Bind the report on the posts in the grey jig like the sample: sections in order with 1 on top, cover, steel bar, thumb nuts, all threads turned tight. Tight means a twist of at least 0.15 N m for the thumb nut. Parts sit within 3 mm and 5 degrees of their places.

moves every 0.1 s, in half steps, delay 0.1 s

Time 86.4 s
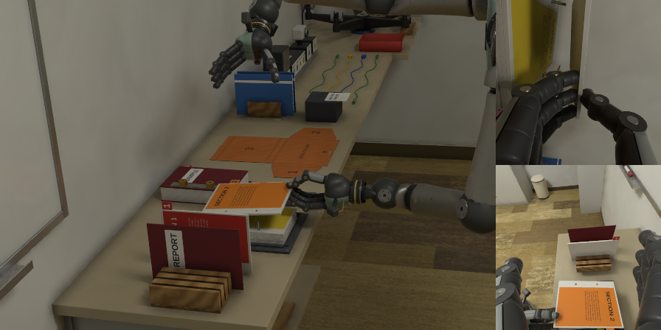C523 R492638723476548416404500528126t500425645i523574647m500574647r477574647e585610796 L517711722404500528495401484000t500510645i523493646m500493646r477493645e612692634

L503516505503496505500
L501516502503496505500
L503516503
L502516501501500502500
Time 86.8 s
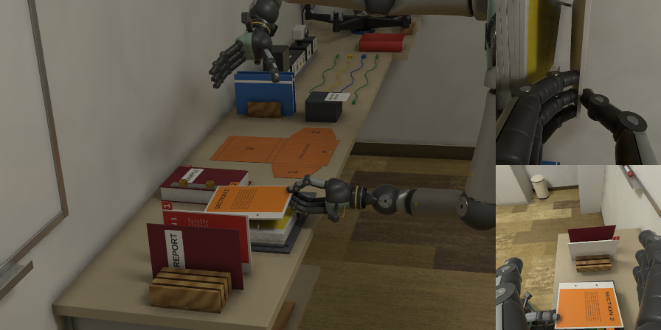C523 R492638723476548416404500528126t500425645i523574647m500574647r477574647e585610796 L517714722403497526498402483000t500510645i523493646m500493646r477493645e613692639

L502516499
L502514499
L502508499t500470480r500513494
hold
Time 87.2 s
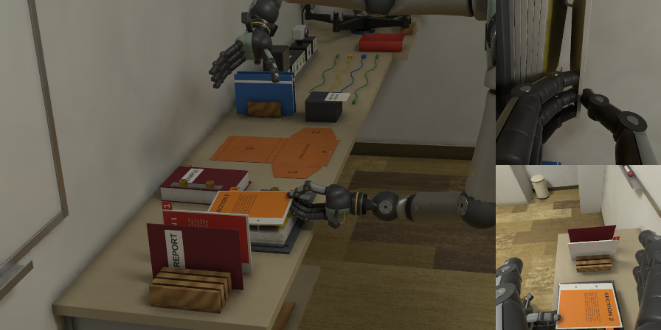C523 R492638723476548416404500528126t500425645i523574647m500574647r477574647e585610796 L517718723403496526499402482000t500510645i523493646m500493646r477493645e614693641

hold
hold
L500500500492502485500t500484492i500509497m500508497r500507498
L498502501482504470500t500501500i500501500m500501500r500501500
L496502501479506465500i500499500m500499500r500499500
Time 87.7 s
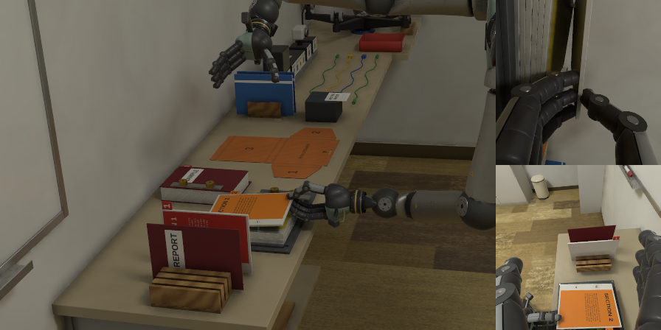C523 R492638723476548416404500528126t500425645i523574647m500574647r477574647e585610796 L517719723404505527491401486000t500510645i523493647m500493646r477492646e613693639

L496502501479506465500
L494502500479504465500t500500499i500499499m500499499r500499499
L494502500481504465500t500501500i500499500m500499500e464490489
L500500500484504470500t500505500i500494500m500495500r500496500e451486488
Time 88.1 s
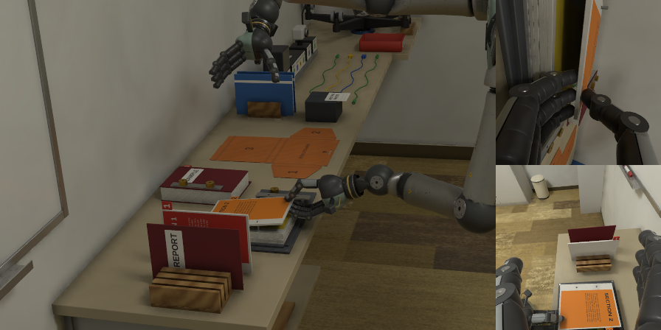C523 R492638723475548416404500528126t500425645i523574647m500574647r477574647e585610796 L516720724410534528465406502003t500512645i523491647m500491646r477490646e610691634

L511498497486504475500t500506500i500492500m500493500r500494500e454484487
L527494493494502484500i500494500r500492501e468486480
L542484485504500493500t500502500i500497500m500497500r500493500e479488471
L543472473515496498500r500497500e488488455
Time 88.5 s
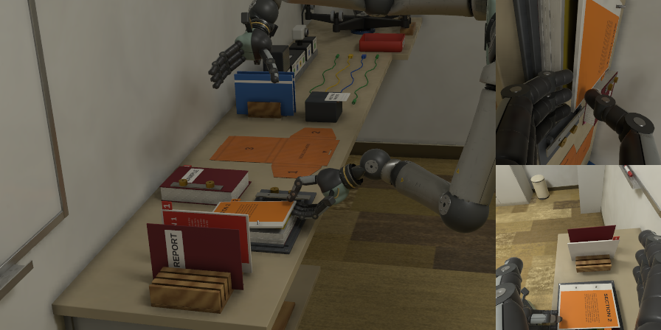C523 R492638723476548416404500528126t500425645i523574647m500574647r477574647e585610796 L520720723418550527451413510014t500517645i523485647m500485646r477484646e602689630

L532468461523494498500t500499500i500501500m500501500r500501500
L507472442538492497500t500498499r500501500
L482478426552490494500t500494498i500503499m500502499r500502500
L468484418558490494500t500499500i500501500m500501500
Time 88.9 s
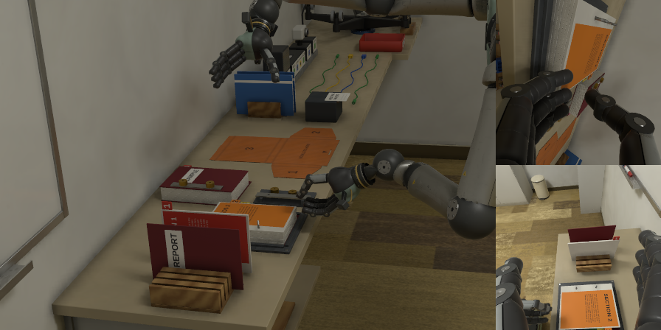C523 R492638723475548416404500528126t500425645i523574647m500574647r477574647e585610796 L524714713417545534449415488013t500516645i523485647m500485646r477483646e602686617

L462486416557490496500r500499500
L462486416557490496500t500497499i500502500m500502500r500502500
L462486416558488494500t500501500i500501500m500500501r500500501
L463488418558488494500m500501500r500504500
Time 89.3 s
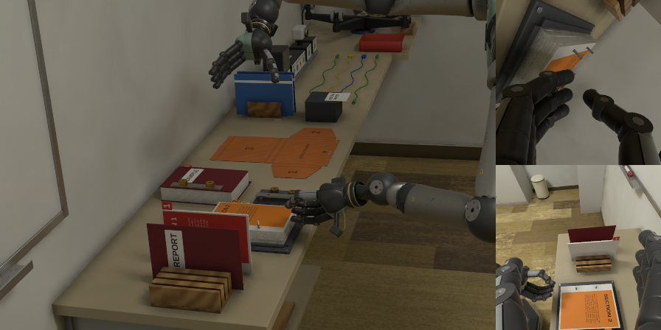C523 R492638722476549416404500528126t500425645i523574647m500574647r477574647e585610796 L517711697416533543448428454011t500514645i523486646m500486646r477483646e606676595

L463488418558488494500t500498500i500501500m500501500r500501500
L463488420556488495500t500501501i500500501m500501500r500501500
L463488420556488495500i500500501e506482479
L462490422558488494500t500497499i500502499m500503499r500503499
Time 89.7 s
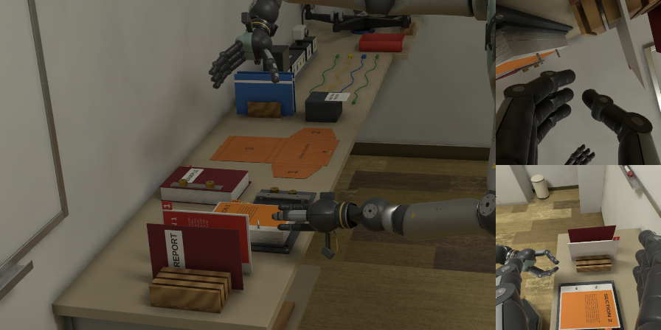C523 R492638722476549416404500528126t500425645i523574647m500574647r477574647e585610796 L507708677413516546451461422009t500514644i523487647m500487647r477485646e609670585

L463490427556488495500t500500501i500500499m500501500r500502500
L464494444545490496500t500500501r500502500
L466498465532494497500t500501500
L480498484519496499500t500501500
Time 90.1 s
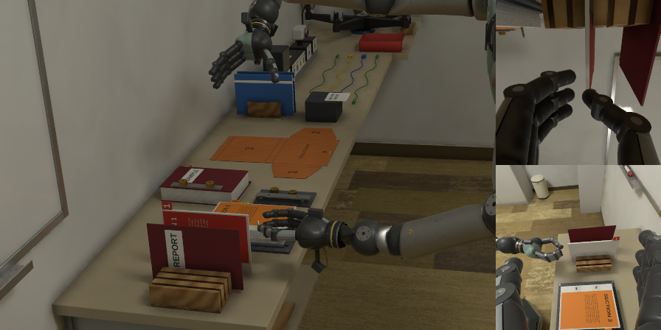C523 R492638722476549416404500528126t500425645i523574647m500574647r477574647e585610796 L499707663410502543457494410008t500514645i523488646m500488646r477487646e611669584

L495498496506498500500
hold
hold
hold
L502498501
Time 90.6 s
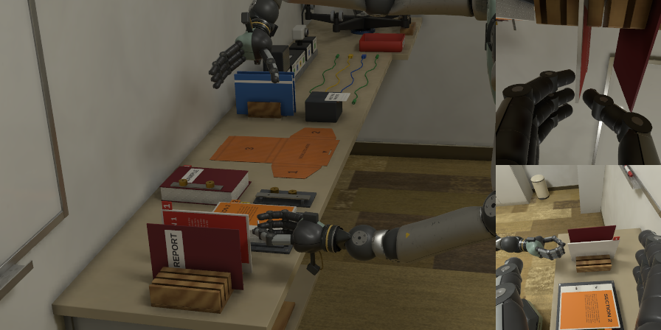C523 R492638722476549416404500528126t500425645i523574647m500574647r477574647e585610796 L497707662409500543457499409008t500514645i523487646m500488647r477487646e611670585

hold
L501498502
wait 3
L486496511502500499500
L470496518507500498500
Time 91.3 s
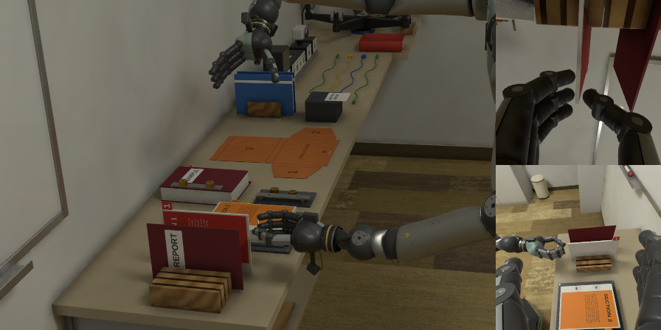C523 R492638722476549416404500528126t500425645i523574647m500574647r477574647e585610796 L496707662410500543457500410009t500514645i523487646m500488647r477487646e611670585

L466496517
L473498513
L486498506
hold
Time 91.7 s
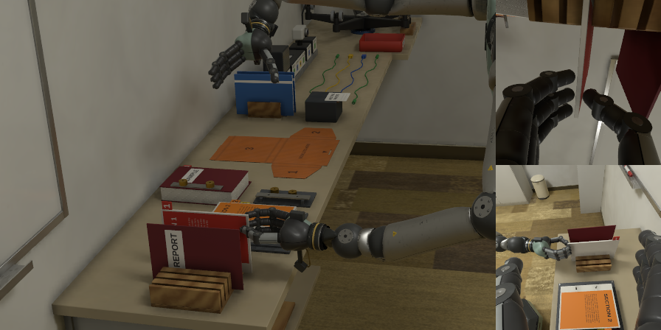C523 R492638722476549416404500528126t500425645i523574647m500574647r477574647e585610796 L489707665409500543457503410009t500514645i523487646m500488647r477487646e607673590

hold
Lt500498500i500501500m500502500r500501500
Lt500495500i500504500m500505500r500505500
hold
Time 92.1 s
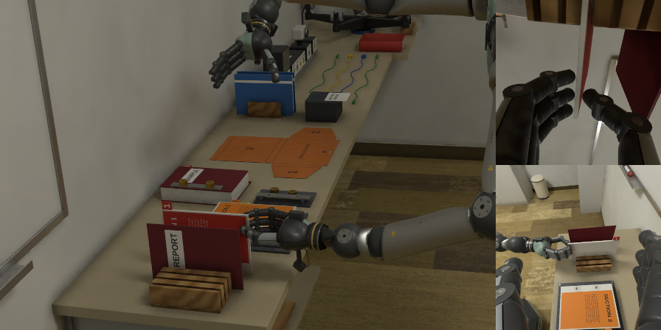C523 R492638722476549416404500528126t500425645i523574647m500574647r477574647e585610796 L489707665410500543457503410007t500514645i523487646m500488647r477488646e607673590

Lt500495500i500504500m500505500r500505500
Lt500499500i500504500m500501500r500505500
Li500504501r500501500
Lt500488494i500505498m500507497r500505497
Lt500476487i500510495m500513494r500511495
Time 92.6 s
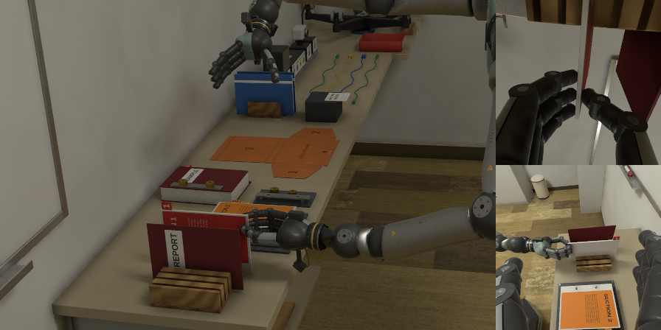C523 R492638722476549416404500528126t500425645i523574647m500574647r477574647e585610796 L489707665410500543457503410003t500512646i523491647m500491647r477492647e607673590

Lt500468479i500515491m500518491r500516491
Lt500470480r500516492
Lt500471481
hold
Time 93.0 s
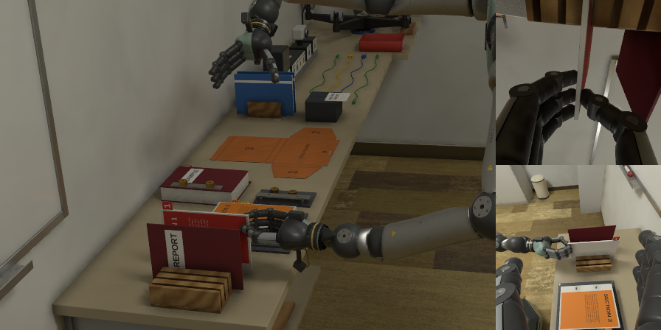C523 R492638722476549416404500528126t500425645i523574647m500574647r477574647e585610796 L489707665410500543457503410000t500509644i523492646m500492646r477493646e607673590

Lt500472482
L501492502
L504468501499500502500
L506438502
L510422507498500506500
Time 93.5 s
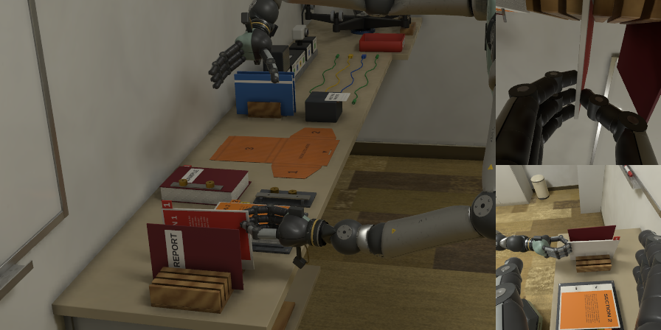C523 R492638722476549416404500528126t500425645i523574647m500574647r477574647e585610796 L489702665409499543457502410000t500509644i523492645m500492646r477492646e607672589

L519424522493500510500
L529442550475498516500
L538466578457496519500
L544488592448494520500
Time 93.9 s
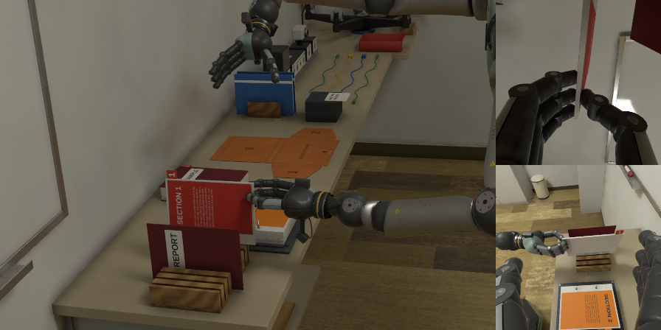C523 R492638722476549416404500528126t500425645i523574647m500574647r477574647e585610796 L494689672409498542459487410000t500509644i523492645m500492646r477492646e606669585

L547502595446494522500
L546512593446494522500
L546518593446494522500
L545526588444494521500
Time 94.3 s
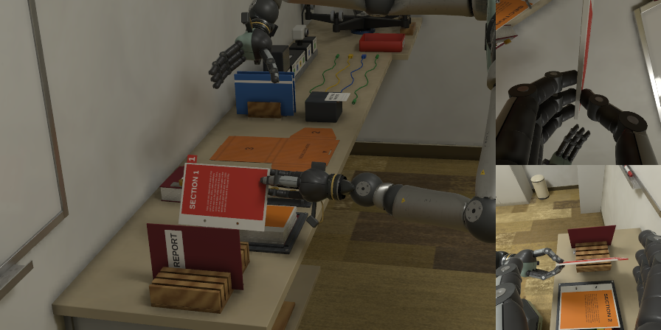C523 R492638723476549416404500528126t500425645i523574647m500574647r477574647e585610796 L503691692407501537468447422000t500509644i523492645m500492646r477492646e606678597

L542528583446494520500
L540532578446494520500e497532582
L538536576444494521500
L534540568444494521500
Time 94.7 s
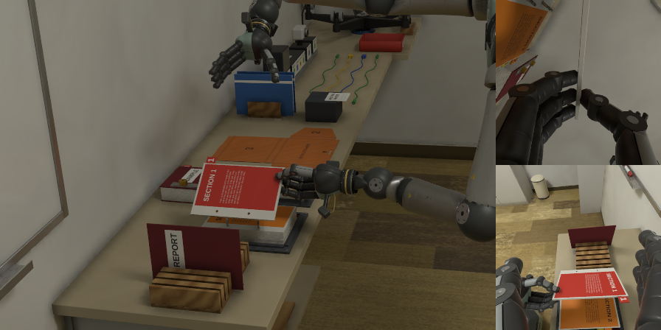C523 R492638723476549416404500528126t500425645i523574647m500574647r477574647e585610796 L512698710405501532481416449000t500509644i523492645m500493646r477493646e607687615

L530544561448496520500
L521544542460496515500
L514542523472498511500
L507526510484498506500
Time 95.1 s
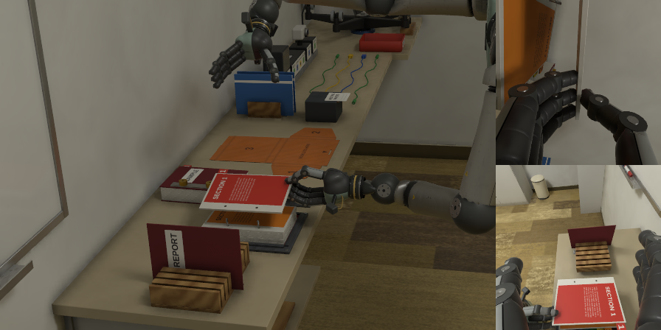C523 R492638723476548416404500528126t500425645i523574647m500574647r477574647e585610796 L517707721404500529493403477000t500509644i523492645m500493646r477493646e608691631

hold
hold
hold
hold
hold
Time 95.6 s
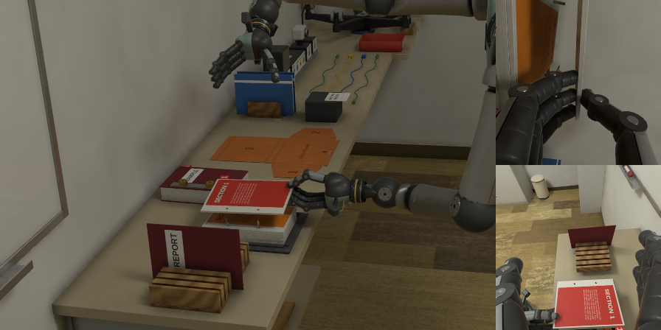C523 R492638723476548416404500528126t500425645i523574647m500574647r477574647e585610796 L517710722404500528495401484000t500509644i523492645m500493646r477493646e608691634

L501498496
hold
hold
hold
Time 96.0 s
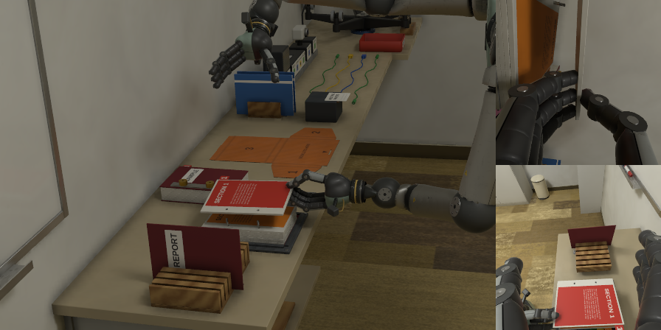C523 R492638723476548416404500528126t500425645i523574647m500574647r477574647e585610796 L517710722404500528495401484000t500509644i523492645m500493646r477493646e608691634

L501506502500502500500
L501514504499502498500
L499516504499502498500
L499514504499502498500
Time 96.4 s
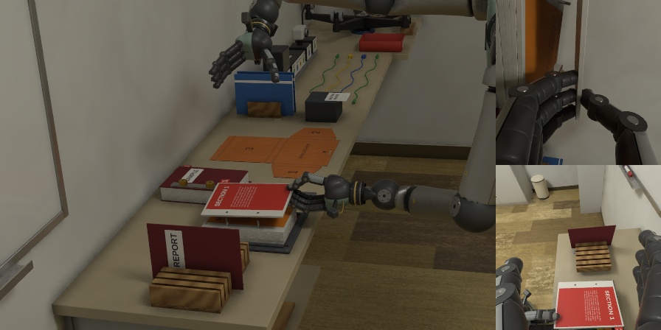C523 R492638723476548416404500528126t500425645i523574647m500574647r477574647e585610796 L517713722404502529493401485000t500509644i523492645m500493646r477493646e608691634

L499514502499500498500
L502514501
L502516499
L502516499
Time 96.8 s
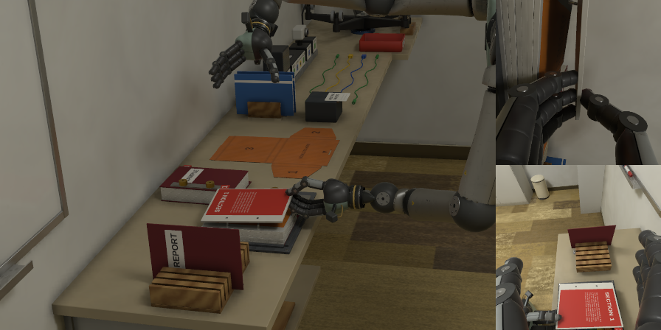C523 R492638723476548416404500528126t500425645i523574647m500574647r477574647e585610796 L517716723404504529492401485000t500509644i523492645m500493646r477493646e608691635

L502508499
hold
hold
L500498500492502485500t500478488i500512495m500513494r500512495
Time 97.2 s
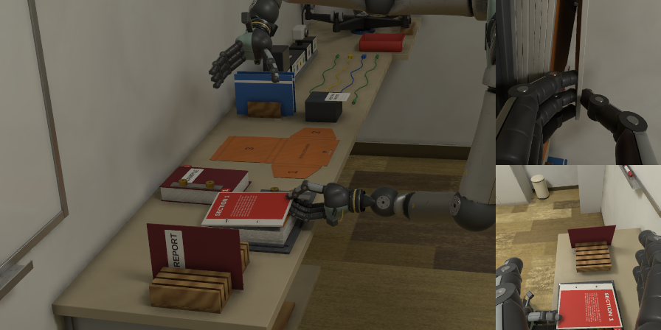C523 R492638723476548416404500528126t500425645i523574647m500574647r477574647e585610796 L517718723404504529492401485000t500509644i523492645m500493646r477493646e609691636

L498498501482502470500t500492497i500504499m500505499r500504499
L496498501478504467500t500501500i500499500m500499500r500499500
L495500503478504467500
L493500502479504465500t500501499i500500499
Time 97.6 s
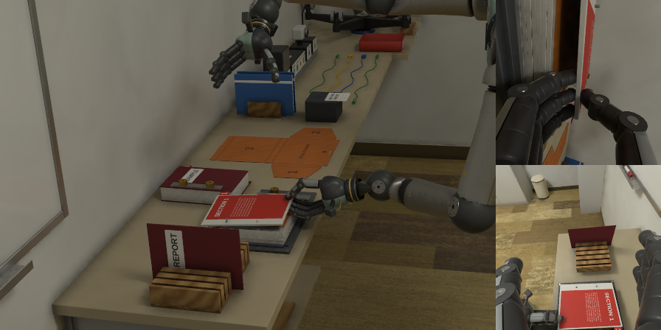C523 R492638723475548416404500528126t500425645i523574647m500574647r477574647e585610796 L516719724408527530472404498001t500510645i523490646m500491647r477491647e607690632

L496500501478504467500i500500499m500500499r500500499e461488497
L511498497484502477500t500503500i500498500m500498500r500498500e458486494
L529496494494500486500t500505500i500495500m500494500r500495500e466486488
L542486485504498493500t500506501m500494500r500494500e483488474
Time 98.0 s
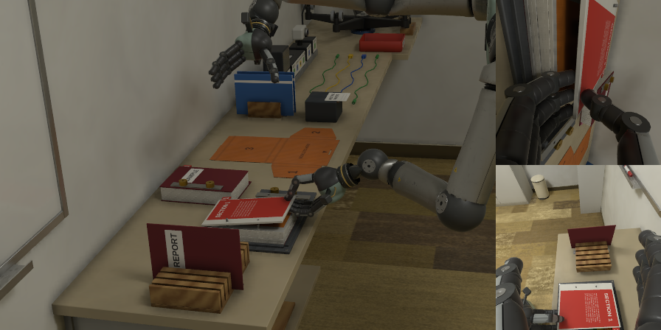C523 R492638723476548416404500528126t500425645i523574647m500574647r477574647e585610796 L518719724417548527453412511005t500512644i523489646m500489647r477489646e600688631

L545472474515496498500m500496500r500494500e501492461
L533470458526494497500t500502500i500499501m500499500r500497500
L514472439535494496500r500501500
L485478416543492496500m500501500r500502500
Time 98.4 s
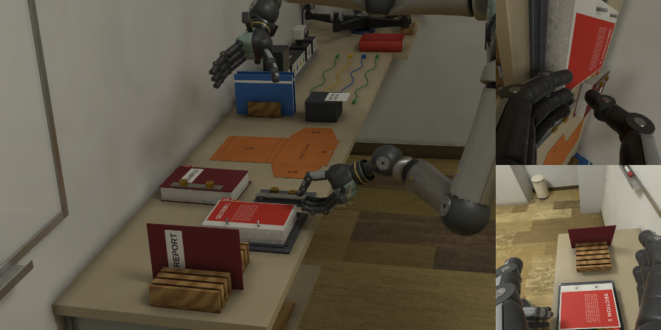C523 R493638723476548416404500528126t500425645i523574647m500574647r477574647e585610796 L525714717417547531450414497014t500517645i523485646m500485647r477484646e600686622

L465486398551490496500t500499500i500501500r500501500
L456488393554490495500
L457488392554490495500t500495498i500503499m500503499r500501499
L458490394554490495500t500499500i500501500m500501500r500501500
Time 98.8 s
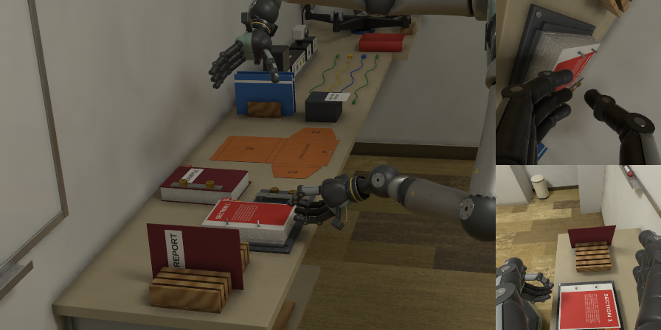C523 R492638722476549416404500528126t500425645i523574647m500574647r477574647e585610796 L517711695416536541448423463012t500516645i523485647m500486647r477485646e603676597

L457490396554490495500t500496498i500503499m500503499r500502499
L456490395556488495500t500493497i500504498m500504498r500504499
L459490396556488495500t500501501i500501500m500500501r500500501
L459490398554488495500t500501501m500499501r500499501
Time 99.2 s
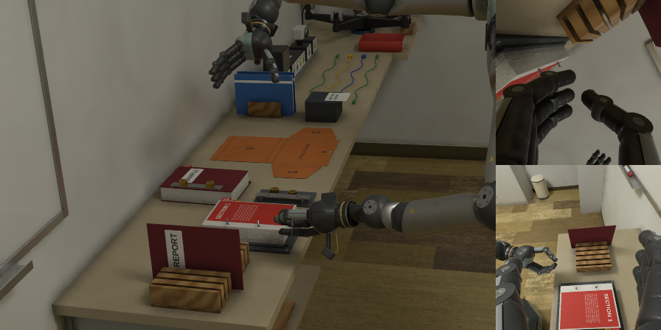C523 R492638722476549416404500528126t500425645i523574647m500574647r477574647e585610796 L508709673414522546450447432004t500511643i523489645m500489645r477488645e606664581

L458490400554490495500t500498500i500501500m500501500r500501500
L458490400554490495500t500502501i500499500m500501500r500500501e505490489
L461492405551488496500m500499500r500501500e504500499
L462496431543490496500i500499501m500499501
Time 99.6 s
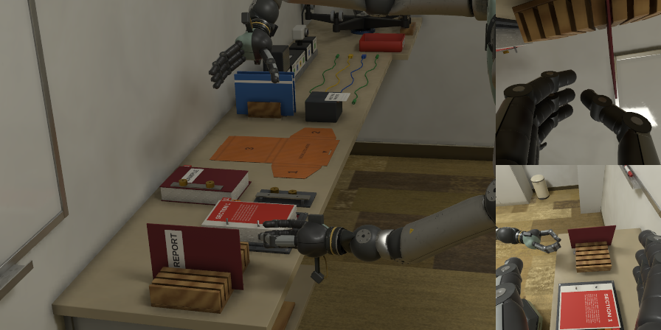C523 R492638722476549416404500528126t500425645i523574647m500574647r477574647e585610796 L498707651411507546454480414005t500512644i523488646m500489646r477487647e609659576

L466498459532492497500
L480498482517496499500
hold
hold
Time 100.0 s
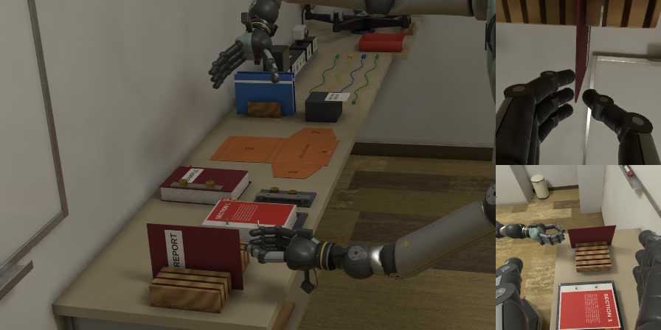C523 R492638722476549416404500528126t500425645i523574647m500574647r477574647e585610796 L492707642410500543457499410008t500514644i523487647m500487647r477488646e609662578

hold
hold
L501498502
L491498508502500501500
L475496520506500500500
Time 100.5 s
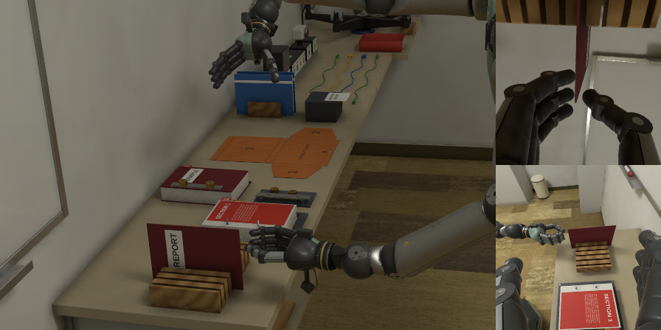C523 R492638722476549416404500528126t500425645i523574647m500574647r477574647e585610796 L492707643410500543457499410009t500514644i523487647m500487647r477488646e609662578

L468496524507500498500
L468496518
L478498510
L493498504
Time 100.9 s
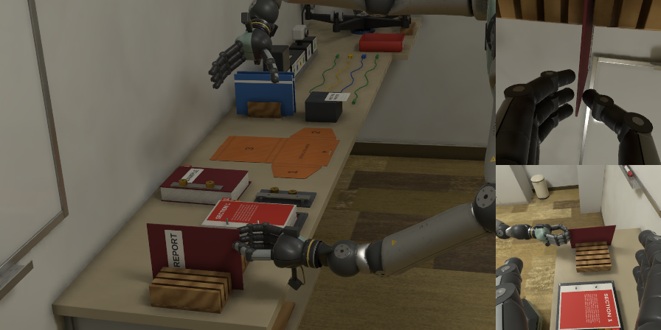C523 R492638722476549416404500528126t500425645i523574647m500574647r477574647e585610796 L485707647410499543457502410009t500514644i523487647m500487647r477488646e606665582

hold
hold
Lt500498501i500504500m500504500r500503500
Lt500496501i500505500m500506500r500505500
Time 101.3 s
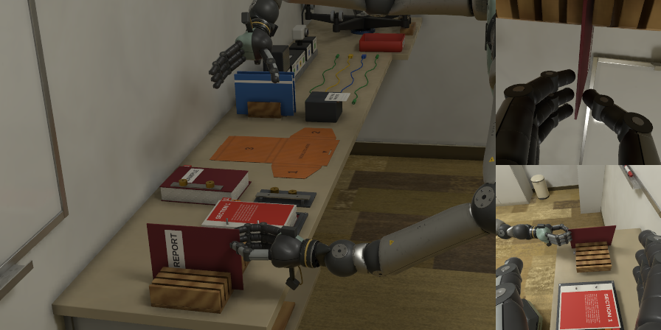C523 R492638722476549416404500528126t500425645i523574647m500574647r477574647e585610796 L484707647410499543457502410008t500514644i523487647m500488647r477488646e605666583

Li500505500
Lt500495500i500506500m500506500r500505500
Lt500494500r500505500
Lt500488495i500506498m500507497r500505498
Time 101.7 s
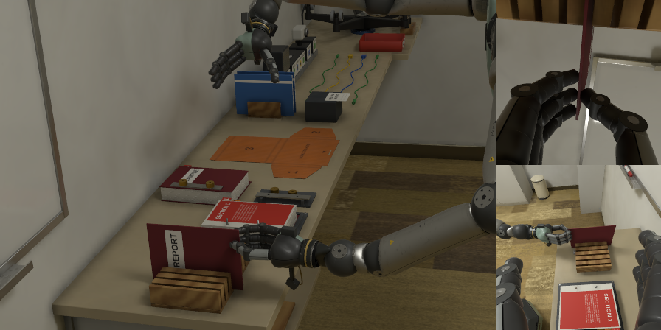C523 R492638722476549416404500528126t500425645i523574647m500574647r477574647e585610796 L484707647410500543457502410000t500511646i523493647m500493648r477492647e605666583

Lt500478487i500511494m500512493r500510494
Lt500470479i500516491m500517490r500515491
hold
Lt500471481i500517492m500518491r500517492
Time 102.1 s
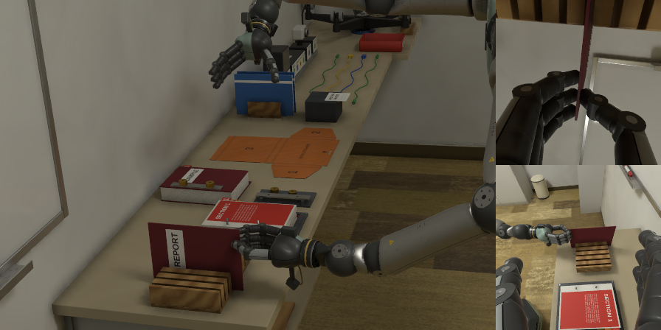C523 R492638722476549416404500528126t500425645i523574647m500574647r477574647e585610796 L484707647410500543457502410000t500508644i523494646m500494646r477493646e605665583

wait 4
L503496503
hold
hold
hold
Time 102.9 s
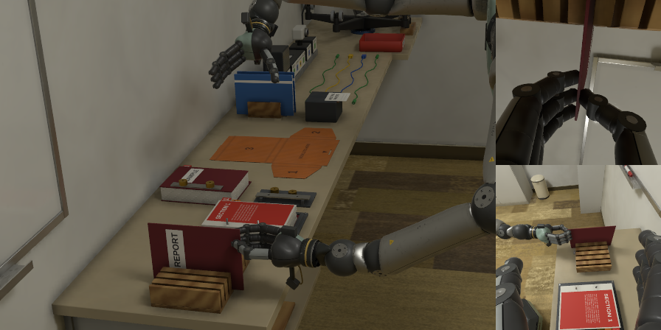C523 R492638722476549416404500528126t500425645i523574647m500574647r477574647e585610796 L484707647410500543457502410000t500508644i523494646m500494646r477493646e605665583

L503466503
L505436504501500502500
L509418511498500506500
L519420526491498510500
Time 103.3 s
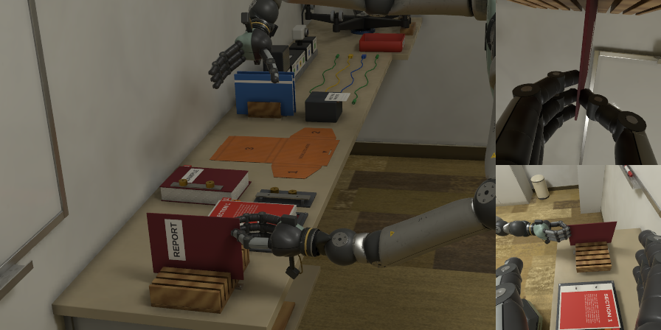C523 R492638722476549416404500528126t500425645i523574647m500574647r477574647e585610796 L485698647410499543457502410000t500508644i523494646m500494646r477493646e605662580

L533442564475498516500
L544472598457496519500
L551492617448494520500
L552504621446494520500
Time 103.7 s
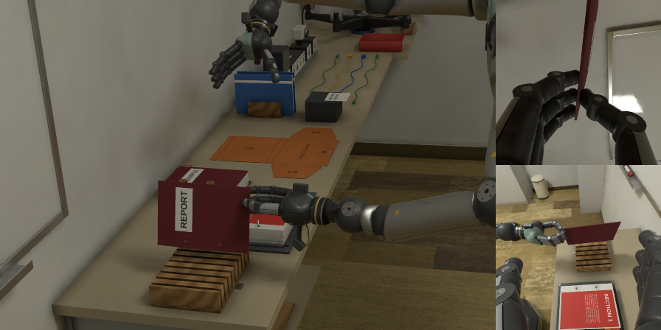C523 R492638722476549416404500528126t500425645i523574647m500574647r477574647e585610796 L492688663409499541461476411000t500508644i523494646m500494646r477493646e605661579

L553514620446496520500
L553518620444496521500
L553524618444494521500e495566594
L550528613446494522500
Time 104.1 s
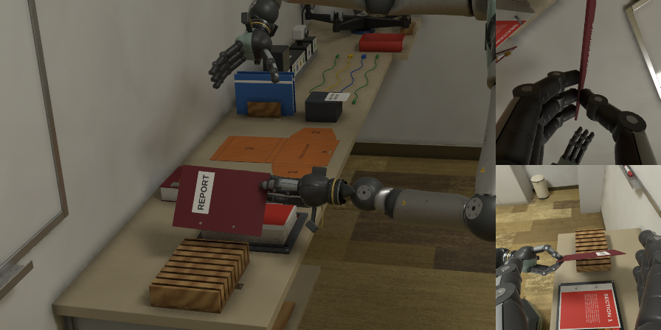C523 R492638722476549416404500528126t500425645i523574647m500574647r477574647e585610796 L503692688407501536471438427000t500508644i523494646m500494646r477493646e605675594

L546534605446496520500
L545538603444494519500
L542540598444494521500
L539542586446494520500
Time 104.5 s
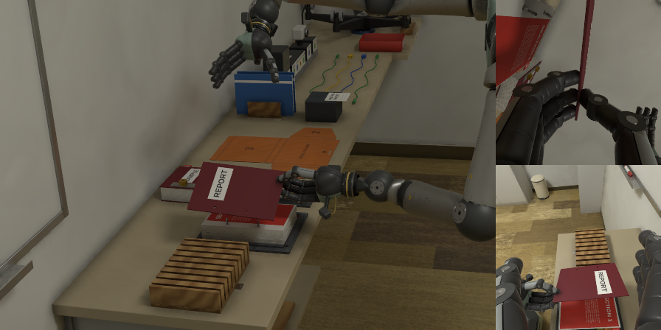C523 R492638723476549416404500528126t500425645i523574647m500574647r477574647e585610796 L513700711405501531485411457000t500508644i523494646m500494646r477493646e606687616

L529546558458496517500
L516542532472498511500
L505526510486500506500
L501508502495500503500
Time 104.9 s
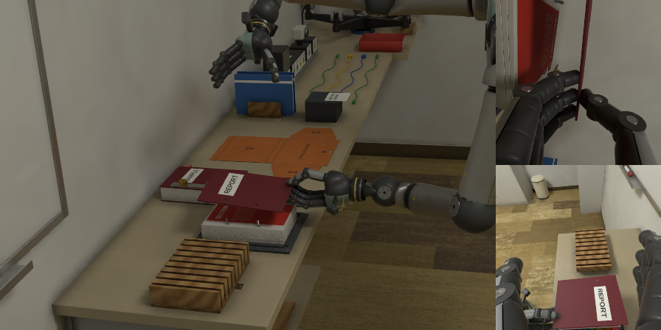C523 R492638723476548416404500528126t500425645i523574647m500574647r477574647e585610796 L517710722404500528495402483000t500508644i523494646m500494646r477494646e608691633

hold
hold
hold
hold
L501500496
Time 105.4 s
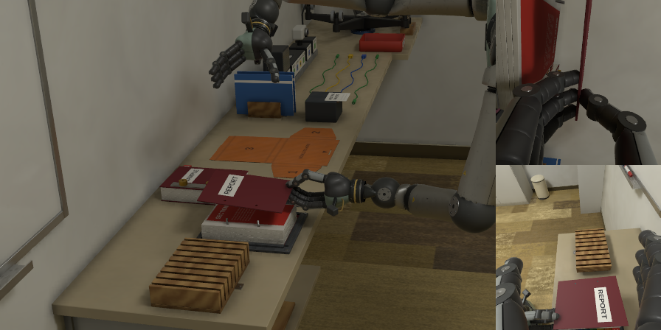C523 R492638723476548416404500528126t500425645i523574647m500574647r477574647e585610796 L517710722404500528496401484000t500508644i523494646m500494646r477494646e608691634

L501500496500500500500
hold
hold
L501504498503500490500t500472482i500518491
